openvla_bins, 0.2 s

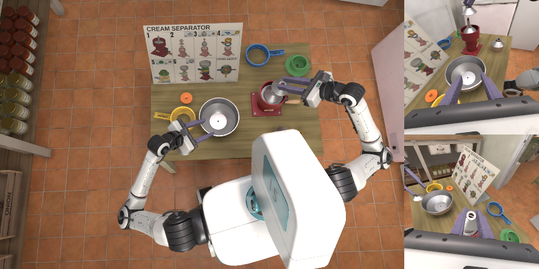R 316 -199 1054, -62 -28 73, 58 -79 19, 28. L 19 -27 1129, 66 -25 71, 52 83 -19, 56. Base. Camera 1979, 0 -23 -97

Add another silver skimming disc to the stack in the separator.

122 127 135 128 128 127 0 99 148 142 128 127 124 111 128 128 128
